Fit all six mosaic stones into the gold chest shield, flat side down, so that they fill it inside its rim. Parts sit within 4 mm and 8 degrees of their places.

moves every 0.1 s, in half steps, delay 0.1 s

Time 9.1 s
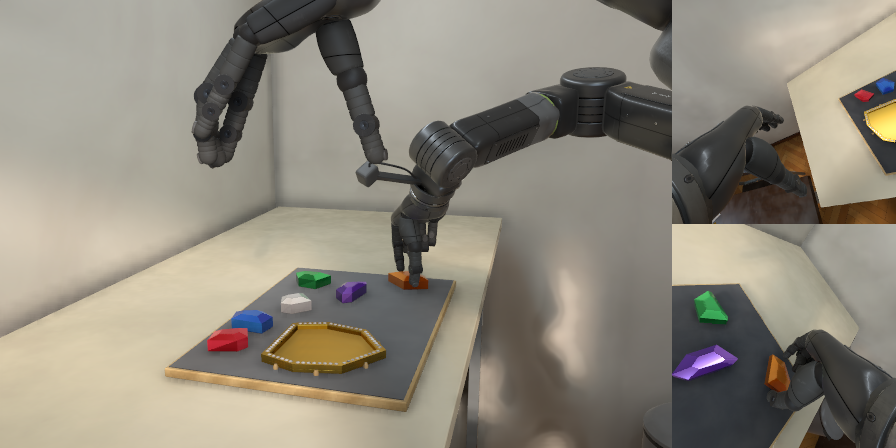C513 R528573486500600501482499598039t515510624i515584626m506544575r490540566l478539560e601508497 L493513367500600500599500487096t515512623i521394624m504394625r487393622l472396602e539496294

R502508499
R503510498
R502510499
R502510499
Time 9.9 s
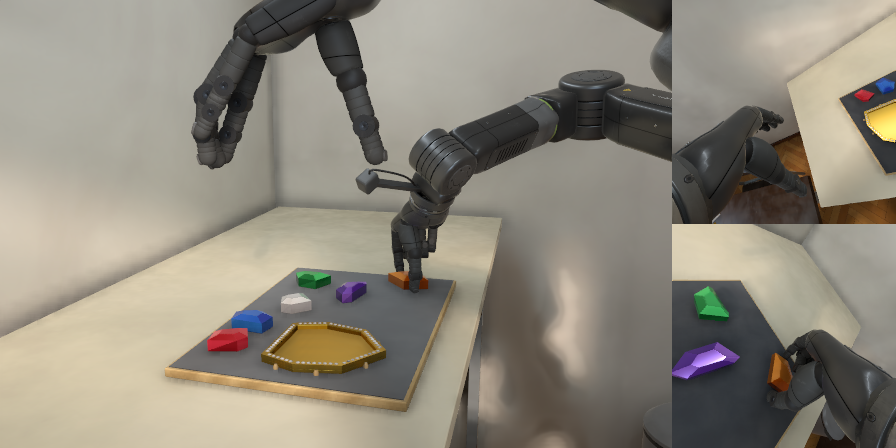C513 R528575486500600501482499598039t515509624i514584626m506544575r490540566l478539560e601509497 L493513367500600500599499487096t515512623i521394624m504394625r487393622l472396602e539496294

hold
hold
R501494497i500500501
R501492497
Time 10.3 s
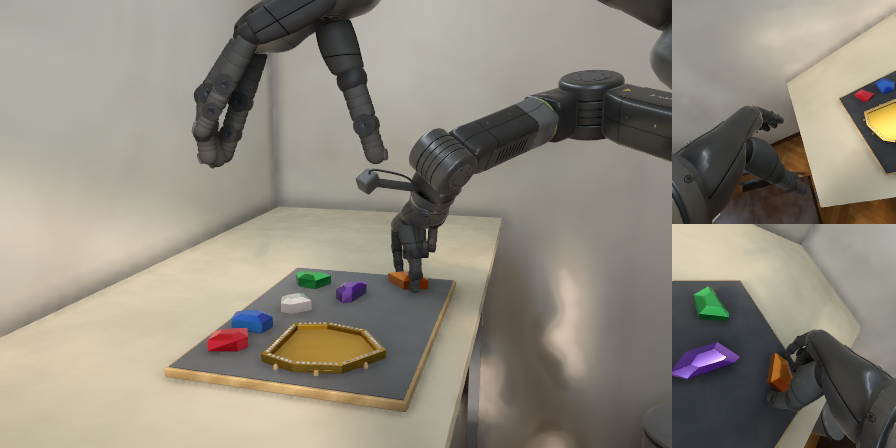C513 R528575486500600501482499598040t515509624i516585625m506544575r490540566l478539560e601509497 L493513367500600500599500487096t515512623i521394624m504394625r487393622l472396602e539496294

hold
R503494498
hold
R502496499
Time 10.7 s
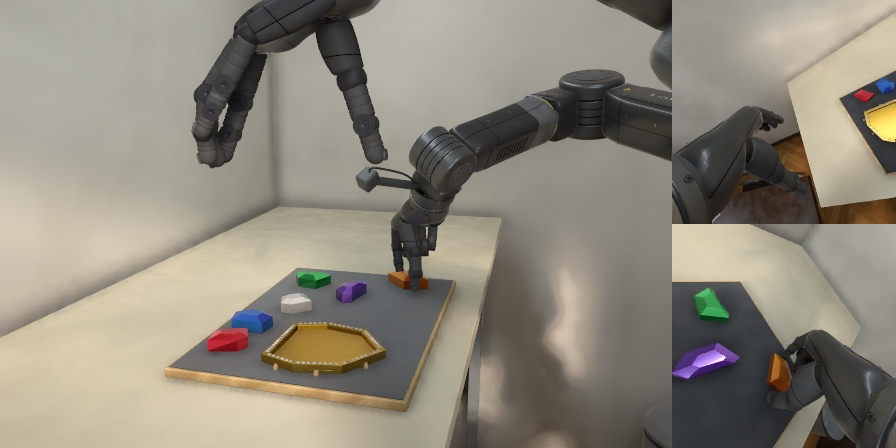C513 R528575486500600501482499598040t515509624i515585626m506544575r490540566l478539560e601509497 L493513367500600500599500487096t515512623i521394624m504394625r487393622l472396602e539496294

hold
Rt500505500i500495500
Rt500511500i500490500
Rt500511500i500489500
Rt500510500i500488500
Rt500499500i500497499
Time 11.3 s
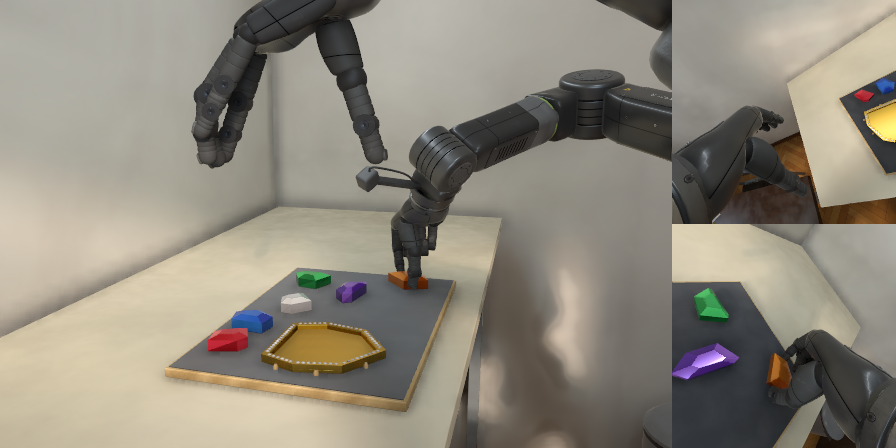C513 R528574486500600501482499598028t515517624i515577626m506544575r490540566l478539560e601509497 L493513367500600500599500487096t515512623i521394624m504394625r487393622l472396602e539496294

Rt500506499i500491498m500500498r500501499l501500498
Rt501514497i502485496m500500497r500500497
Rt501518497i502484497m500500497l501500497
Rt501519497i502483497m500500497r500500497
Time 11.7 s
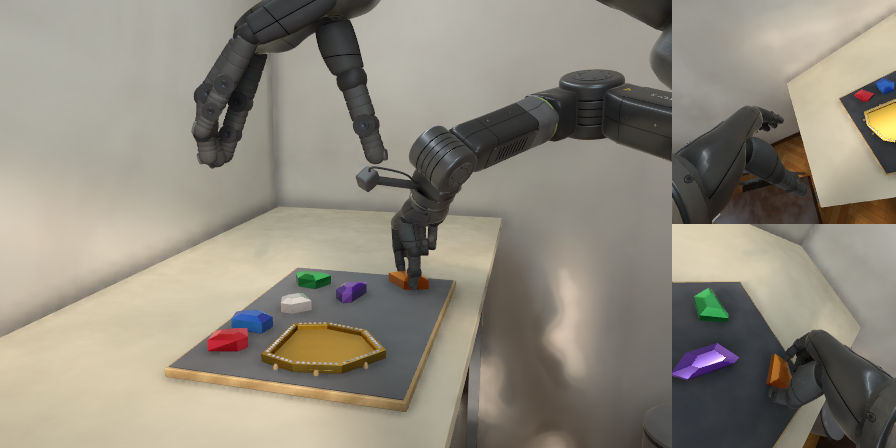C513 R528574486500600501482499598028t515517624i515575625m506544573r490540565l479539559e601509497 L493513367500600500599500487096t515512623i521394624m504394625r487393622l472396602e539496294

Rm500500497r500500497l501500497
R502490499m500500497r500500497
R502480499497500499500m500500497r500500497l500500498
R501470494497498499500m500500497r500501497l500500498
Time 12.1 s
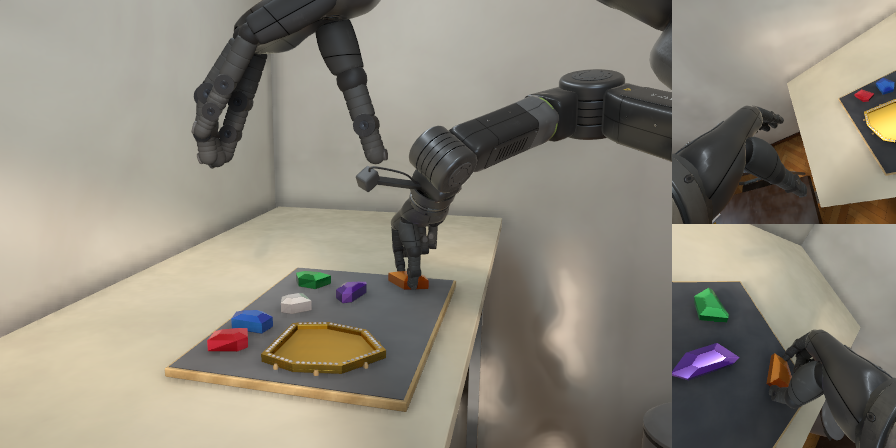C513 R528574486500600501482499598027t515518624i515575625m506544569r490540561l479539555e601509497 L493513367500600500599500487096t515512623i521394624m504394625r487393622l472396602e539496294

R499462488500494500500
R493462471500480500500m500500497r500501498l500501498
R483468449500462500500
R475478427500446500500e490484492
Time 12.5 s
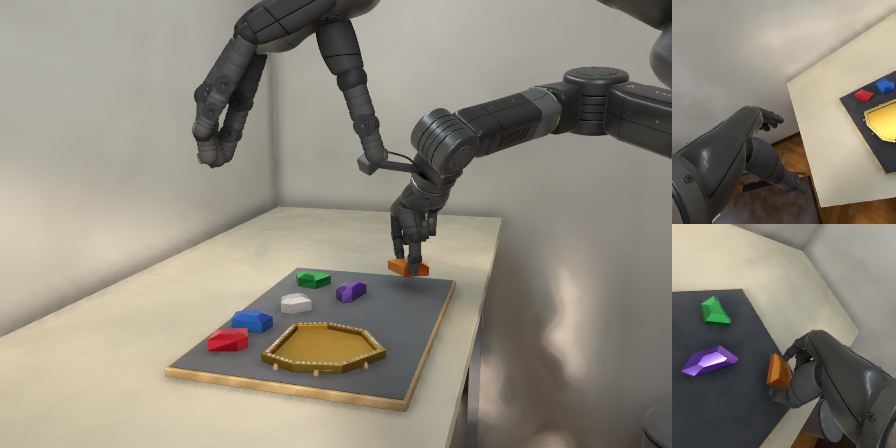C513 R527568483500600500477500597027t515518624i515575625m506544566r490541558l479540553e602507497 L493513367500600500599500487096t515512623i521394624m504394625r487393622l472396602e539496294

R470484412501432502500m500501498r500501499l500501499e486484490
R470490405501426502500
R469496400500424500500
R467496401498424501500r499501499l500501499
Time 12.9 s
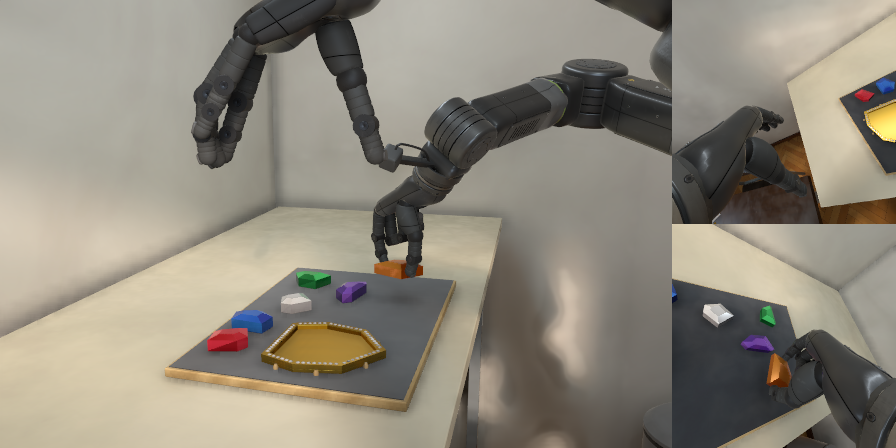C513 R522565467500600500438500578027t515518624i515575625m506545563r490541557l478541552e600504495 L493513366500600500599500487096t515512623i521394624m504394625r487393622l472396602e539496294

R467496401498424501500e479496490
R467496401498424501500e474492486
R467496401498424501500e466496482
R467498401498424501500e461498478
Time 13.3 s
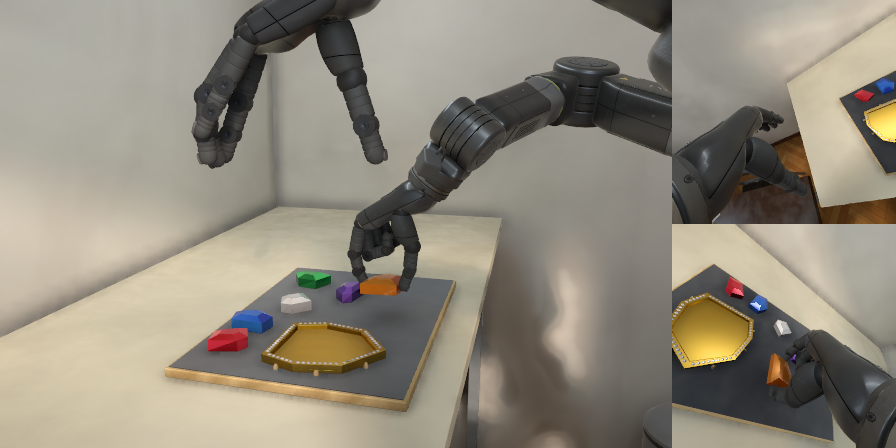C513 R515565448501600500407501536027t515518624i515575625m506545563r490542556l478542551e595503493 L493513367500600500599500487096t515512623i521394624m504394625r487393622l472396602e539496294

R467502401498424501500e457498476
R469504408498428501500
R470506416498436501500
R479508437498452501500
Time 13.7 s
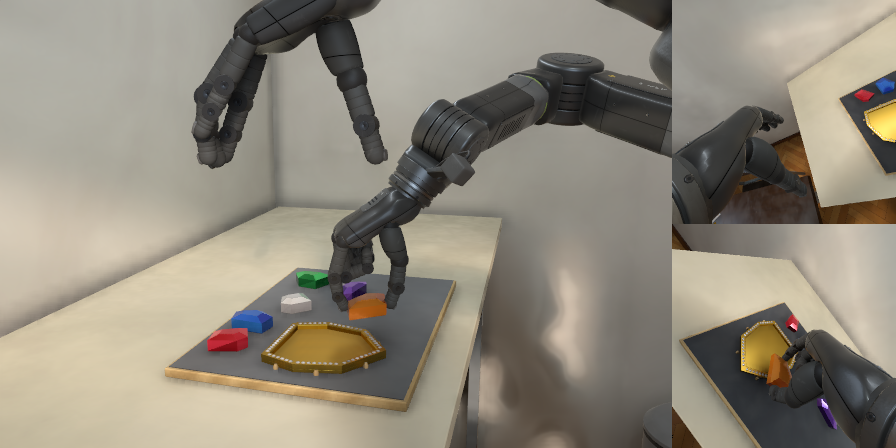C513 R508566429501600500401501485027t515518624i515575625m506545563r490542556l478542551e587503488 L493513366500600500599500487096t515512623i521394624m504394625r487393622l472396602e539496294

R487506458498470501500
R495504482498486501500
R500500493498494501500
hold
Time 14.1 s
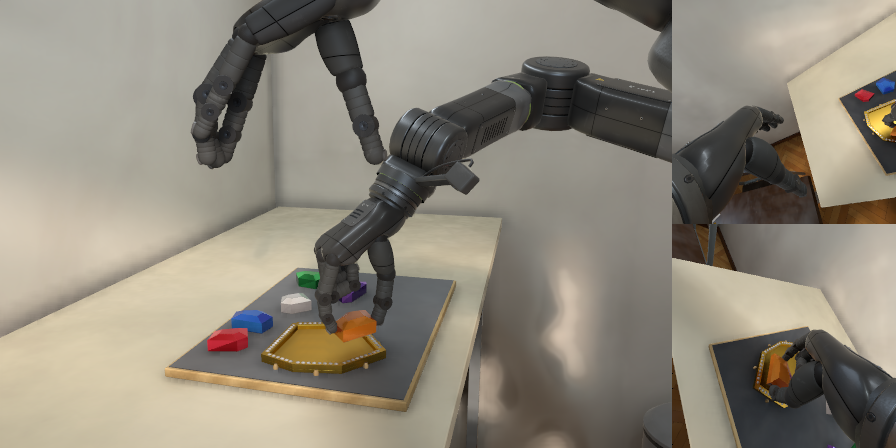C513 R505567419501600500408501461027t515518624i515575625m506545563r490542556l478542551e581504485 L493513366500600500599500487096t515512623i521394624m504394625r487393622l472396602e539496294

hold
hold
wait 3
R501502497501502502500
R499508498
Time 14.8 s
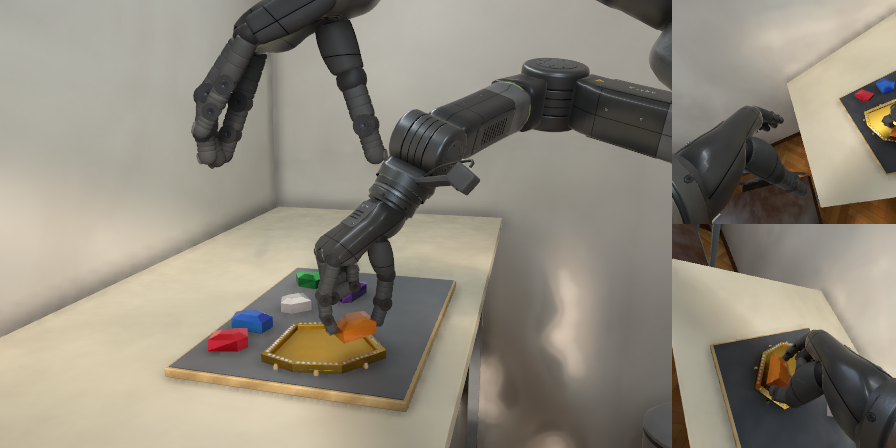C513 R505567419500600499408500460027t515518624i515575625m506545563r490542556l478542551e581504485 L493513366500600500599500487096t515512623i521394624m504394625r487393622l472396602e539496294

R501512497
R502514499
R502512499
R502512499
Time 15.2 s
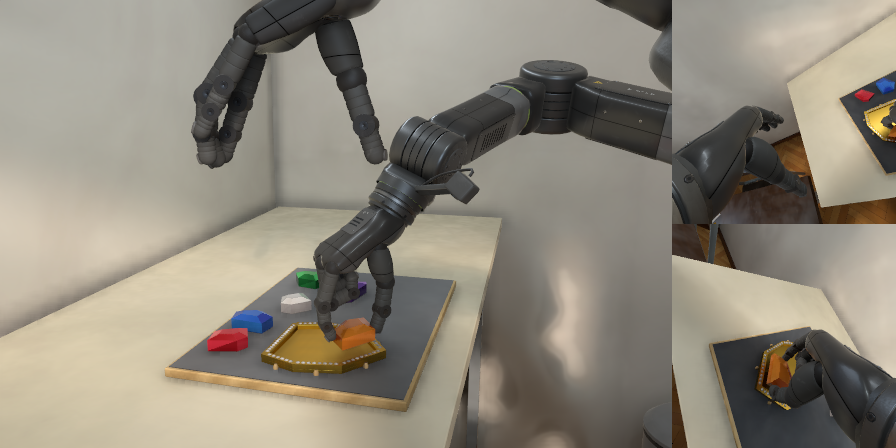C513 R505570419500600500408500461027t515518624i515575625m506545563r490542556l478542551e581506485 L493513366500600500599500487096t515512623i521394624m504394625r487393622l472396602e539496294

R502508499
R502506499
R503502498
R503502498
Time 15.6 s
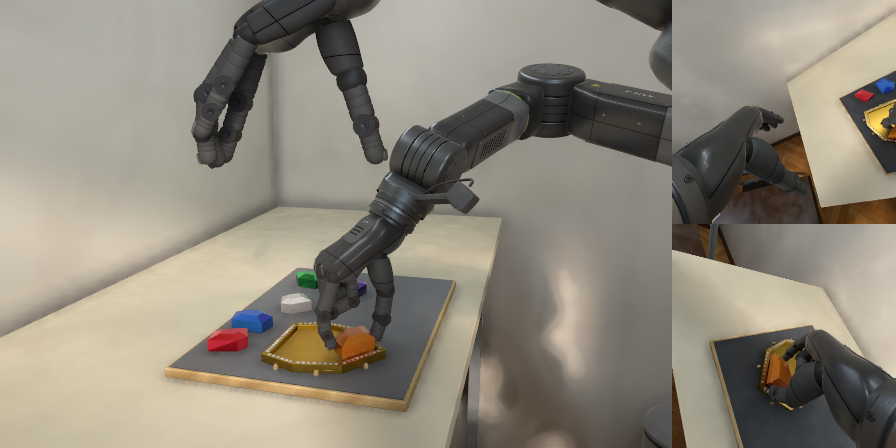C513 R505572419500600500408500461027t515518624i515575625m506545563r490542556l478542551e580507485 L493513366500600500599500487096t515512623i521394624m504394625r487393622l472396602e539496294

Re498494497
hold
hold
hold
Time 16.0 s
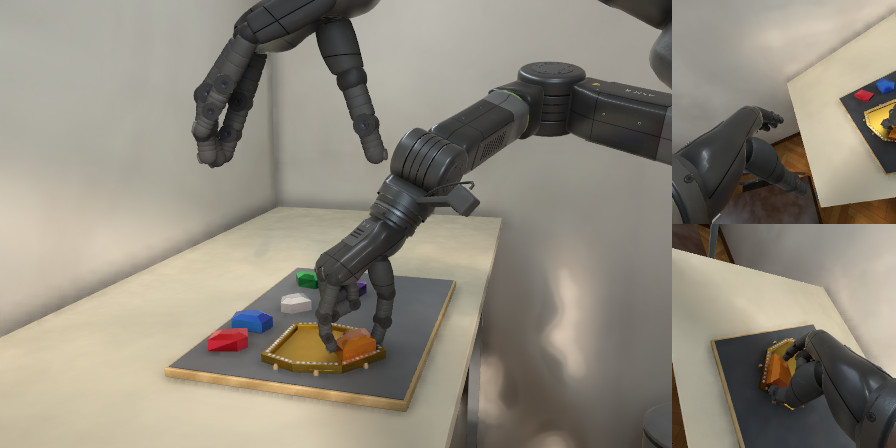C513 R505573419500600500408500461027t515518624i515575625m506545563r490542556l478542551e580506485 L493513366500600500599500487096t515512623i521394624m504394625r487393622l472396602e539496294

Rt501509499i501491499
Rt500501500i500499500
Rt500499500i500501500
Rt500498500i500501500
Rt500498500i500502500
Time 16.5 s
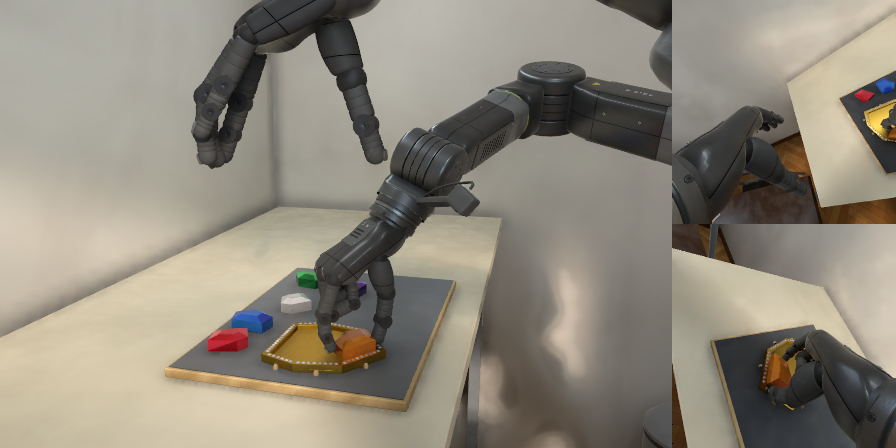C513 R505573419500600500408500461029t515516625i515576626m506545563r490542556l478542551e580506485 L493513366500600500599500487096t515512623i521394624m504394625r487393622l472396602e539496294

Rt500497500i500502500
Rt500496500i500504500m500499504r500500503l501498502
Rt500497500m500499506r500499504l500499503
Rt500499500m500500506r501497504l501498506
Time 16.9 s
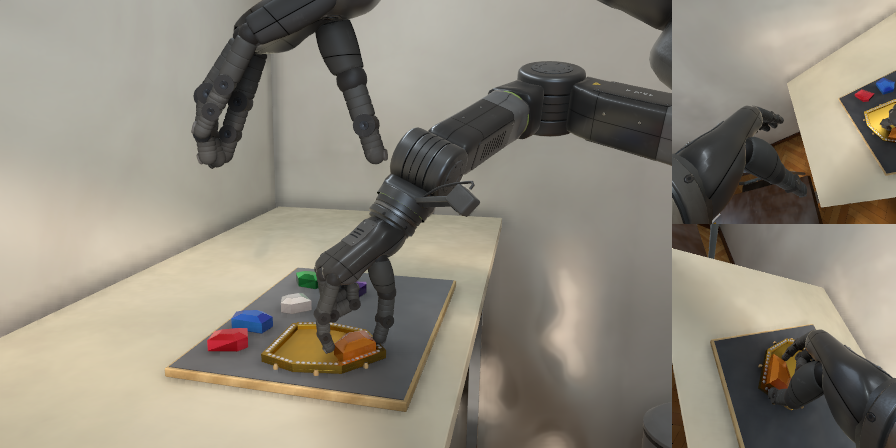C513 R505573419500600500408500461034t515513625i515579626m506544564r490542556l478542551e580506485 L493513366500600500599500487096t515512623i521394624m504394625r487393622l472396602e539496294

Rm500500506r500499505l500499504
R504498499m500500505
R508498502m500499504r500500504l500500502
R511496502r500500502
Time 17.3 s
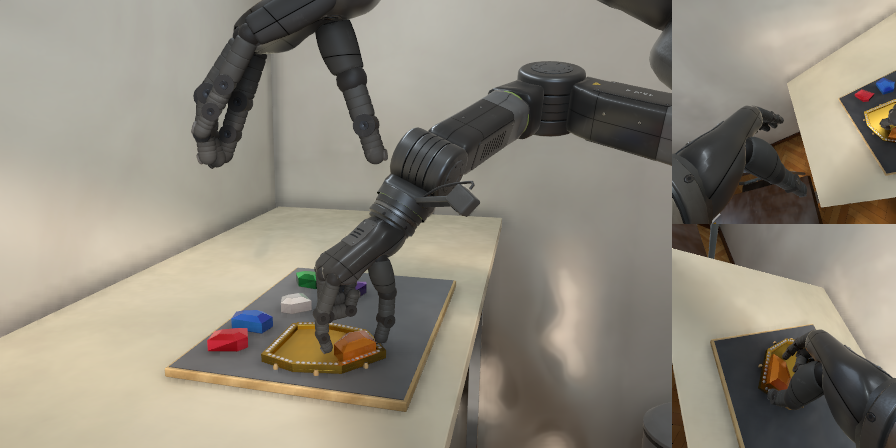C513 R505573419500600500408500461035t515512625i515581626m506544572r490540563l478540557e580506485 L493513366500600500599500487096t515512623i521394624m504394625r487393622l472396602e539496294

R508496502m500500501r500500502l501500502
R504492499r500500502
R499486498
R497476499500504500500l500499501
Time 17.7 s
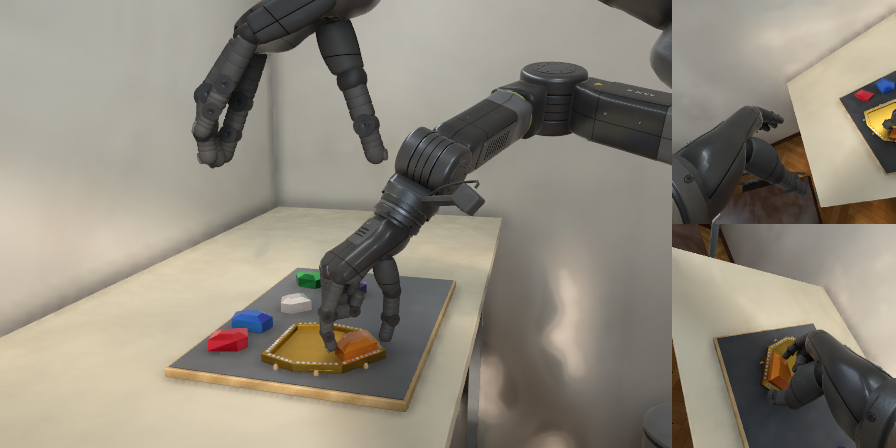C513 R506572420500600500408500461035t515512625i515582626m506543574r490540565l479540559e581506485 L493513366500600500599500487096t515512623i521394624m504394625r487393622l472396602e539496294

R496470505500508500500
R496470519500522500500
R492476542500542500500
R488484561500562500500e509486503
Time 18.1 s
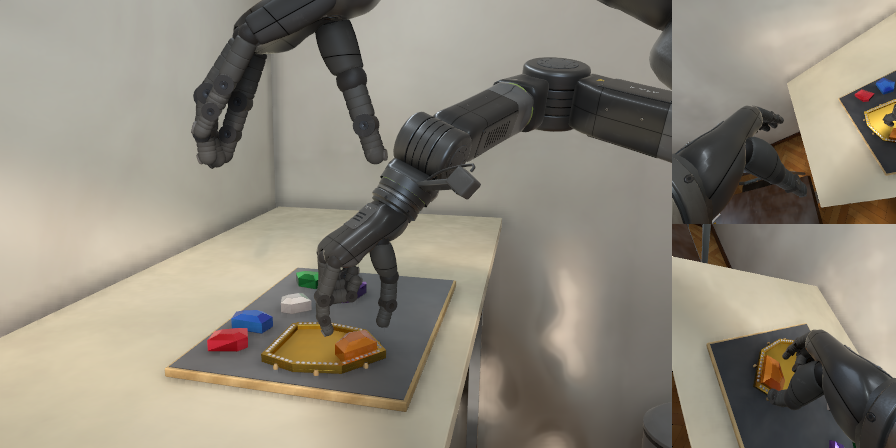C513 R505568421500600500405500468035t515512625i515581626m506543574r490540566l478539560e582504486 L493513366500600500599500487096t515512623i521394624m504394625r487393622l472396602e539496294

R484490576500576500500e503486498
R481492583502582499500e496486493
R480496586502584499500e487490487
R480496586502586499500e482490483
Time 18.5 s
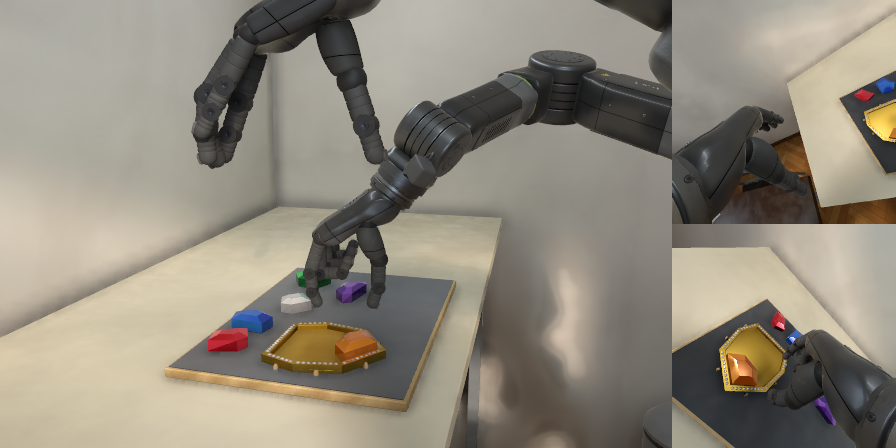C513 R502566436500600499401500515035t515512625i515581626m506543574r490540566l478539560e584502486 L493513367500600500599500487096t515512623i521394624m504394625r487393622l472396602e539496294

R482498584500586500500e474494479
R482498584502586499500
R482498587502586499500
R480498586502586499500
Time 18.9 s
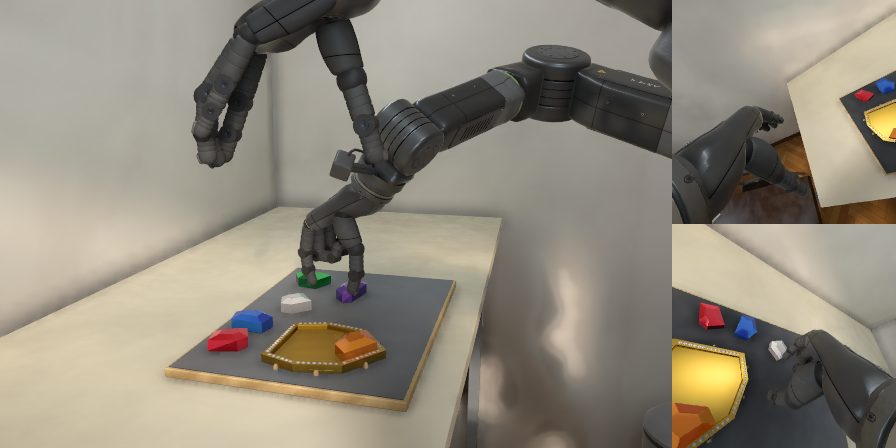C513 R498565453500600499427501568035t515512625i515581626m506543574r490540566l478539560e580500482 L493513367500600500599500487096t515512623i521394624m504394625r487393622l472396602e539496294

R482498584502586499500e458508463
R482498584503586501500e454508456
R482500584503584501500
R483506579502580499500
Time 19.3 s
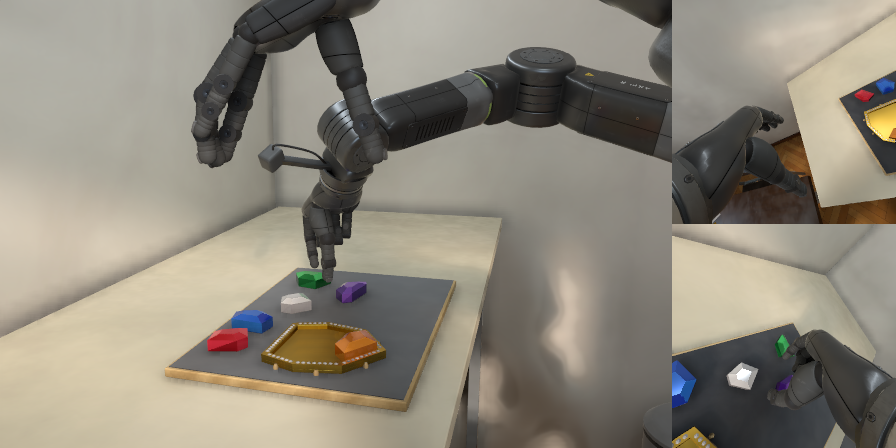C513 R494565471500600499478501598035t515512625i515581626m506543574r490540566l478539560e572502476 L493513367500600500599500487096t515512623i521394624m504394625r487393622l472396602e539496294

R484508569500572500500
R490508553500554500500
R495506532501534502500
R500502514503516501500
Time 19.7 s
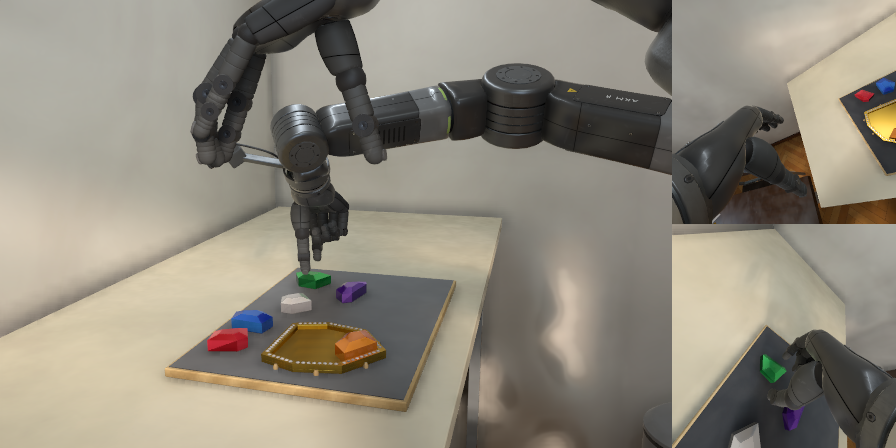C513 R490567485500600499527501596035t515512625i515581626m506543574r490540566l478539560e563509466 L493513367500600500599500487096t515512623i521394624m504394625r487393622l472396602e539496294

hold
hold
R502496499500500500500
hold
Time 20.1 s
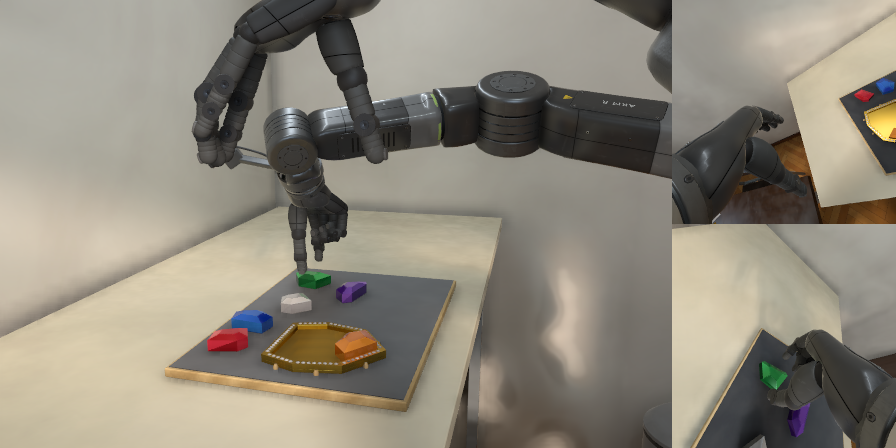C513 R490568487500600500534500594035t515512625i515581626m506543574r490540566l478539560e561511464 L493513366500600500599500487096t515512623i521394624m504394625r487393622l472396602e539496294

hold
hold
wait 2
R502506499t500504500i500496500
R502518499500502500500t500505500i500495500r500500499
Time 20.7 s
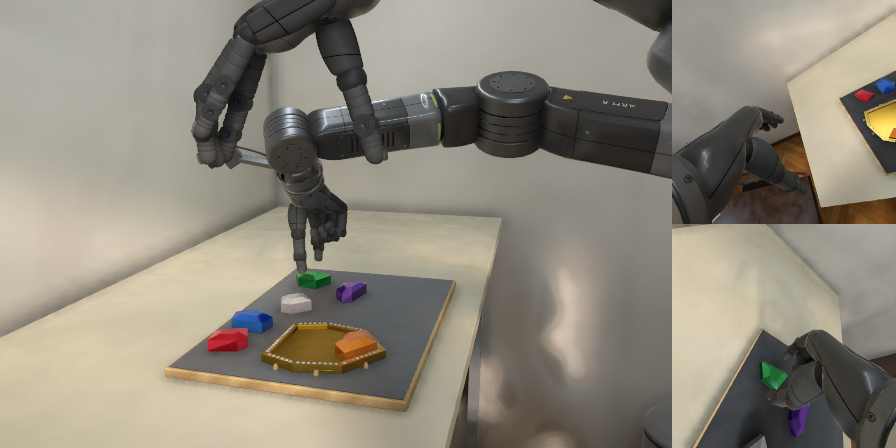C513 R490568487500600500534500594035t515512625i515581626m506543574r490540566l478539560e561511464 L493513366500600500599500487096t515512623i521394624m504394625r487393622l472396602e539496294

R502526496t500501500i500498500r500500499
R502524496t500503499i500496499
R503516498t500501500i500499500r500500501
R502510499r500500501
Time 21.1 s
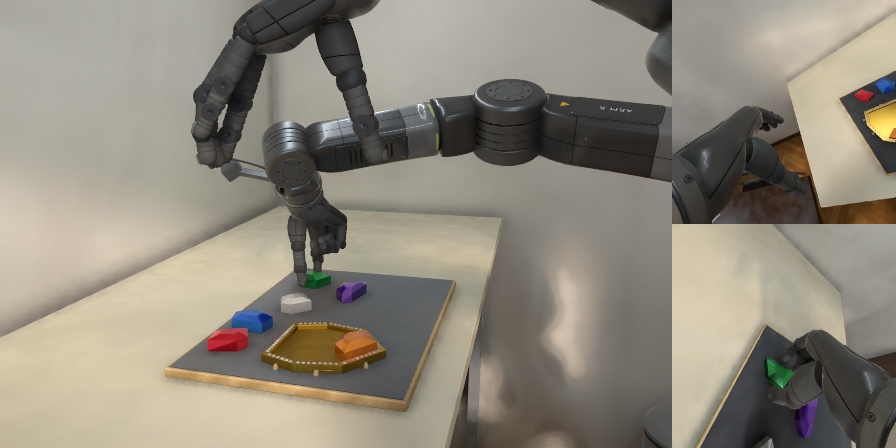C513 R490573487500600500535500594029t515516624i515576625m506543574r490540566l478539560e560513463 L493513366500600500599500487096t515512623i521394624m504394625r487393622l472396602e539496294

Ri500501500
R503500498
hold
hold
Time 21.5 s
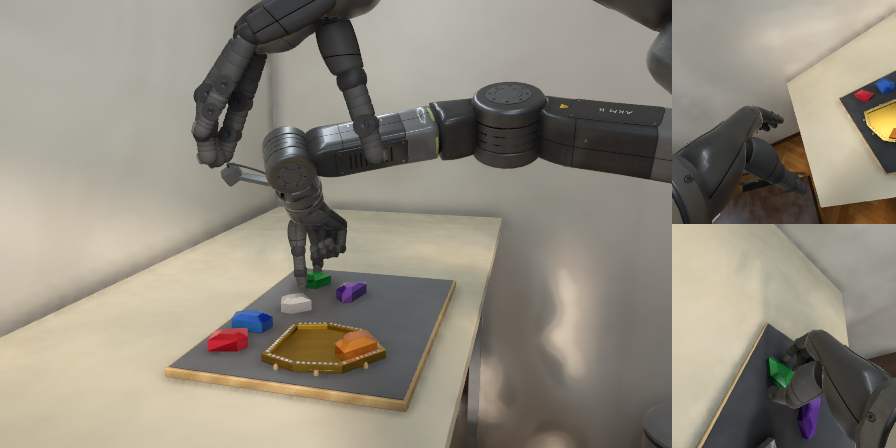C513 R490574487500600500535500594029t515516625i515577625m506543574r490540566l478539560e560514464 L493513366500600500599500487096t515512623i521394624m504394625r487393622l472396602e539496294

hold
Rt500506500i500495500
Rt500512500i500489500
Rt500512500i500489500
Rt500512500i500489500
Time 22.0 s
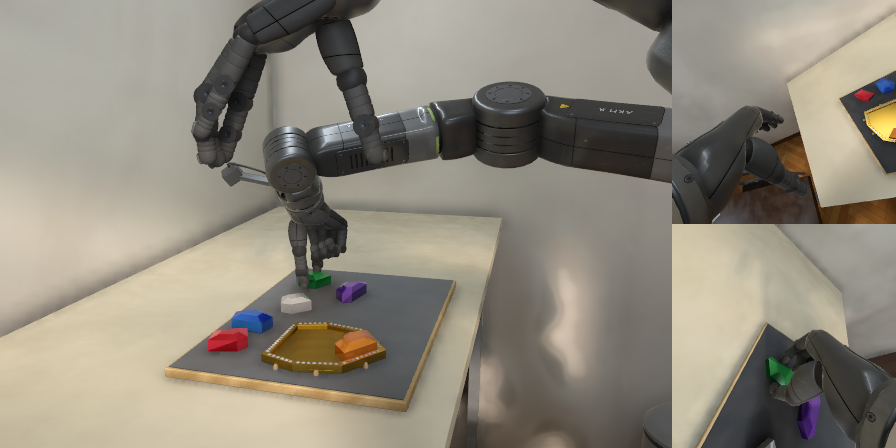C513 R490574487500600500535500594018t515524625i515570625m506543574r490540566l478539560e560514464 L493513366500600500599500487096t515512623i521394624m504394625r487393622l472396602e539496294

Rt500503499i500497499r500500499
Rt501509497i502491497m500500498r500500497l501501498
Rt501515495i502485495m500500497
Rt501516495i502485496m500500497r500500497l501501497
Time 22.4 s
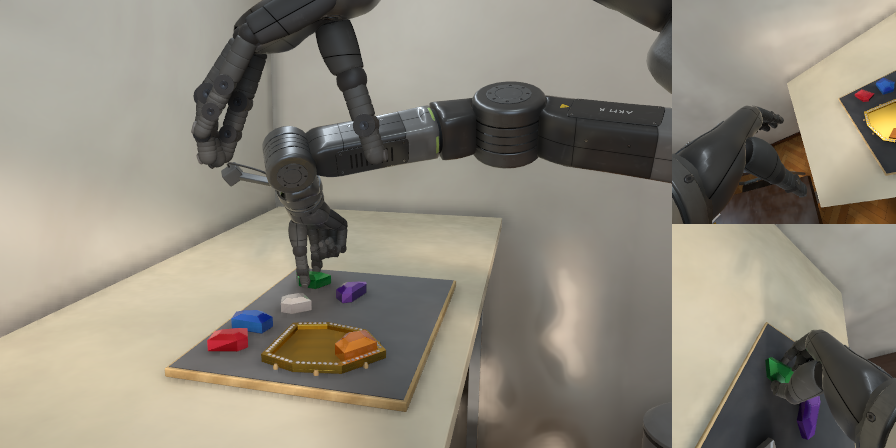C513 R490574487500600500535500594016t515525625i516568625m506544573r490540565l479539559e560514464 L493513366500600500599500487096t515512623i521394624m504394625r487393622l472396602e539496294

Rt501518495i502483495m500500497r500500497
Rm500500497r500500497l500500498
R502490499m500500497r500500497l500500498
R502480499m500500497r500500497l500500498
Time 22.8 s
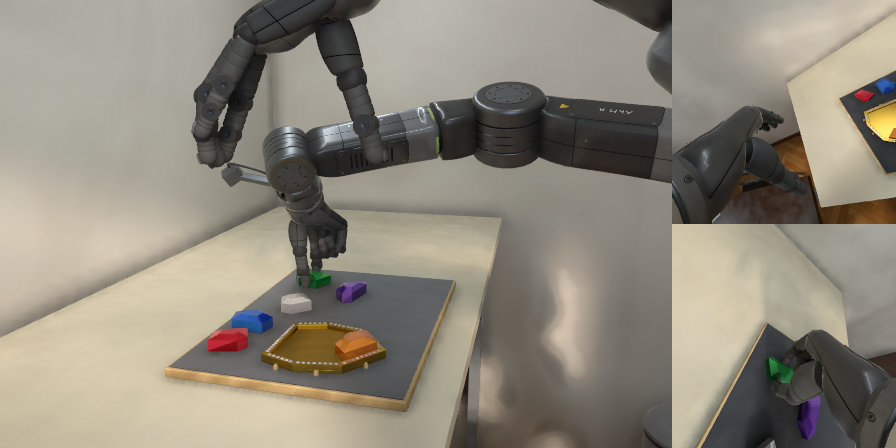C513 R490574487500600500535500594015t515526624i515568625m506544569r490540561l479540556e560514464 L493513366500600500599500487096t515512623i521394624m504394625r487393622l472396602e539496294

R502470496501498502500e499482496
R504462492501492502500m500500497r500501497l500501498
R503462483501478502500
R505468468500460500500t502517495m500500497l500501498
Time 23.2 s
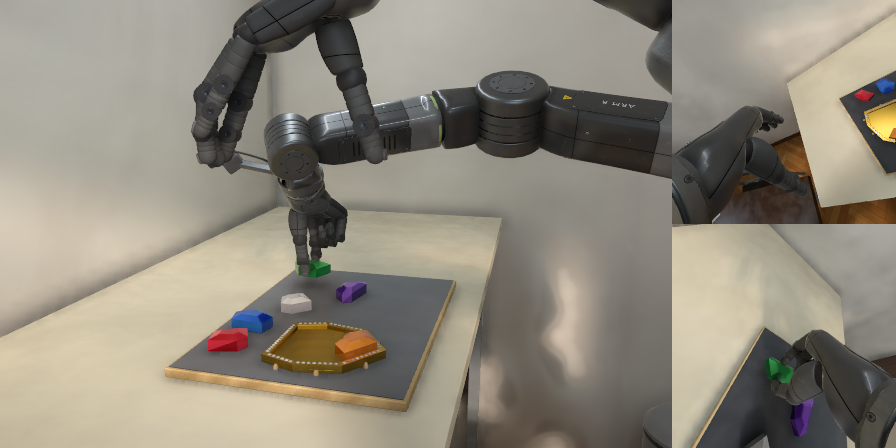C513 R490569486500600500531500595015t515526624i515568625m506544566r490540558l478540553e561511464 L493513366500600500599500487096t515512623i521394624m504394625r487393622l472396602e539496294

R505478453500442500500
R505484443500428500500m500501498r499501499l500501498
R506490438500422500500e541474540
R506494438500420500500e538478535
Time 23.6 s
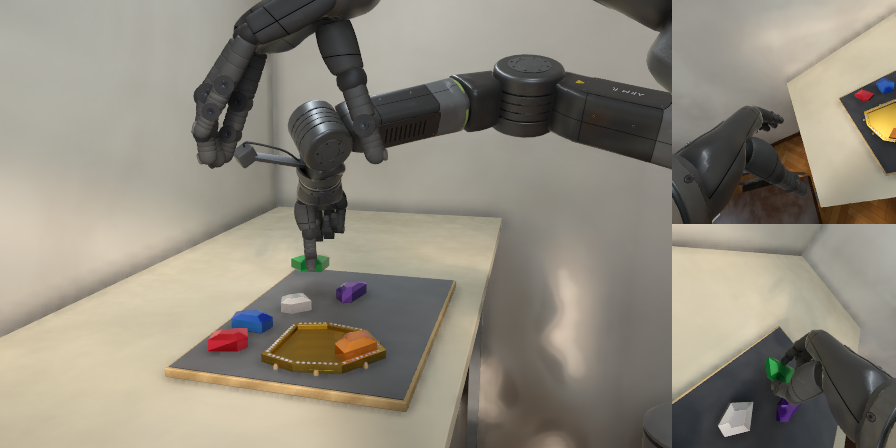C513 R490565477500600500490500599015t515526624i515568625m506544563r490541557l478542551e568505472 L493513366500600500599500487096t515512623i521394624m504394625r487393622l472396602e539496294

R506496438500418500500r500502499
R506498438500418500500
R505496436500420500500
R506496438500420500500e531504528
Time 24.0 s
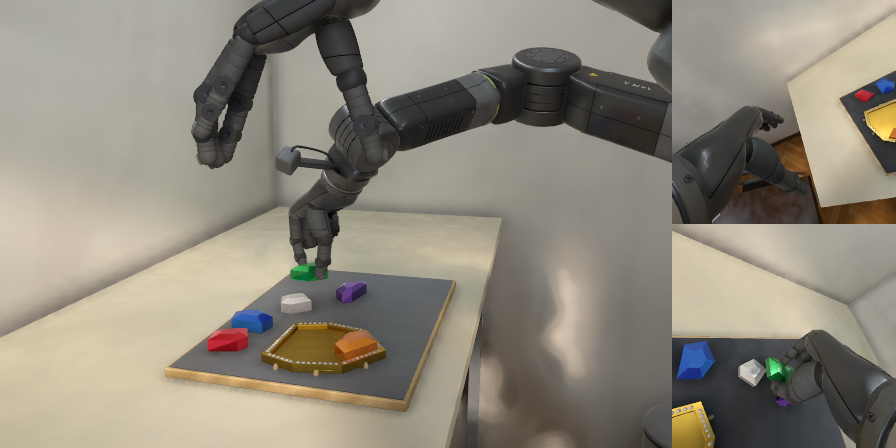C513 R491565465500600501438499579015t515526624i515568625m506545563r490543556l478542551e576502480 L493513366500600500599500487096t515512623i521394624m504394625r487393622l472396602e539496294

R506496438498420501500e530506526
R505496439498420501500e525510522
R504498437499420498500e516514516
R505498439499420498500e511514512
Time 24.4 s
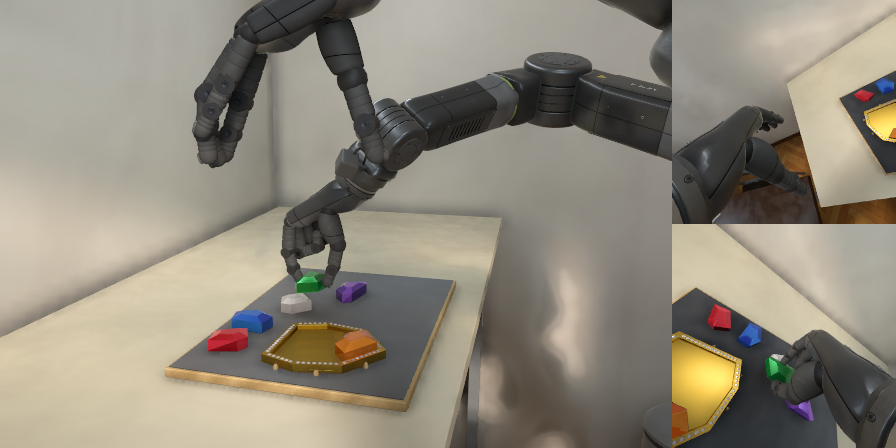C513 R492565453500600501406500534015t515526624i515568625m506545563r490543556l478542551e582503485 L493513367500600500599500487096t515512623i521394624m504394625r487393622l472396602e539496294

R505498439498418501500e506514508
R505498439498420501500
R505496439498420501500
R506496438500420500500
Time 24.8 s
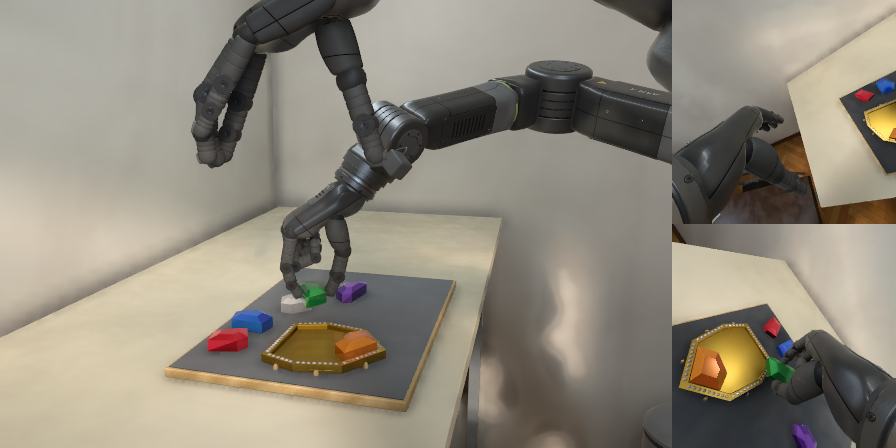C513 R493565440500600500402500478015t515526624i515568625m506545563r490543556l478542551e584505487 L493513367500600500599500487096t515512623i521394624m504394625r487393622l472396602e539496294

R505498439500420500500
R504498437500420500500
R504500437500418500500e454534468
R505502436500418500500e448530458
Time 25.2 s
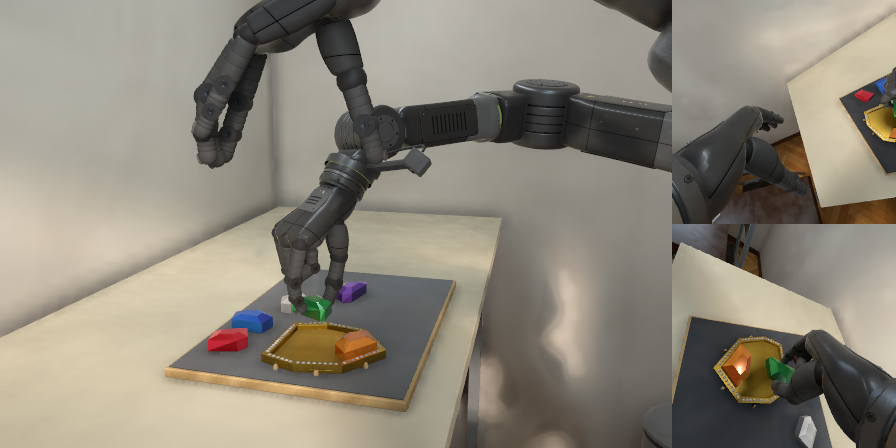C513 R493565428500600500429500430015t515526624i515568625m506545563r490543556l478542551e578511484 L493513367500600500599500487096t515512623i521394624m504394625r487393622l472396602e539496294

R506504441500422500500e446528452
R506508448500430500500e449528450
R504508459500446500500e457522454
R504506473500468500500
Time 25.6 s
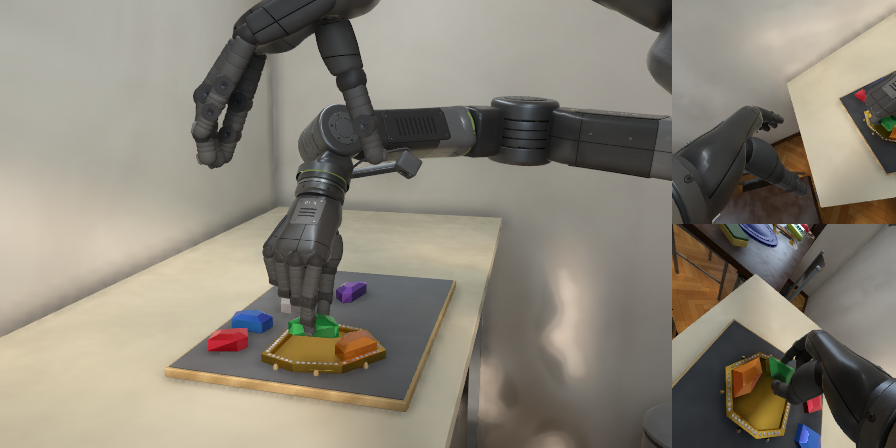C513 R494567417500600500473500404015t515526624i515568625m506545563r490543556l478542551e569517476 L493513366500600500599500487096t515512623i521394624m504394625r487393622l472396602e539496294

R504504488500484500500
hold
hold
hold
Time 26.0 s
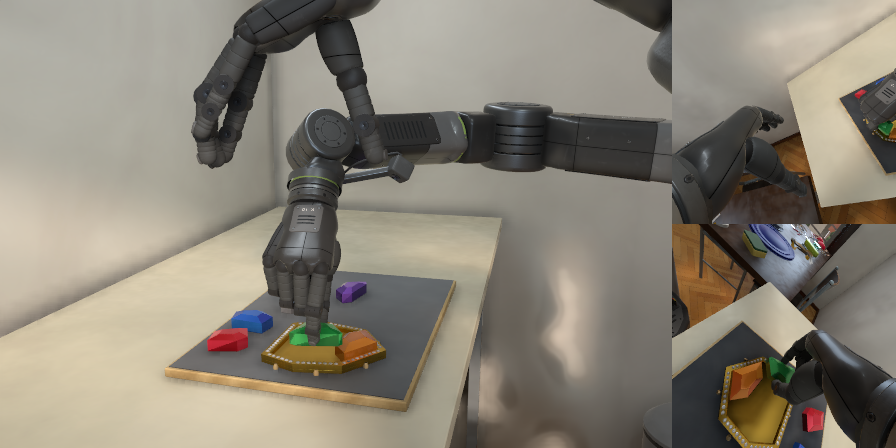C513 R494568415500600500483500401015t515526624i515568625m506545563r490543556l478542551e565519472 L493513366500600500599500487096t515512623i521394624m504394625r487393622l472396602e539496294

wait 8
R502502503500504500500
R502506506500510500500
R501512504
R501512502
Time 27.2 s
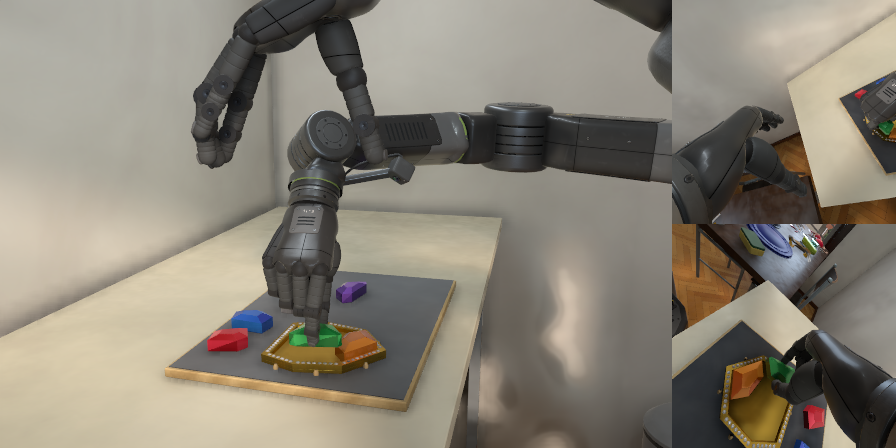C513 R494568416500600500480500402015t515526624i515568625m506545563r490543556l478542551e566519473 L493513366500600500599500487096t515512623i521394624m504394625r487393622l472396602e539496294

R502514499
R503510498
R503508498
R503504501
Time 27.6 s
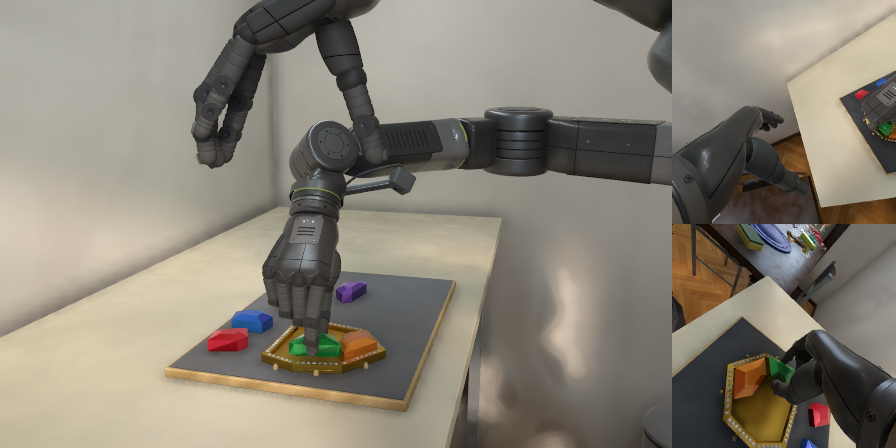C513 R494572416500600500479500402015t515526624i515568625m506545563r490543556l478542551e566521473 L493513366500600500599500487096t515512623i521394624m504394625r487393622l472396602e539496294

R502504499
hold
hold
hold
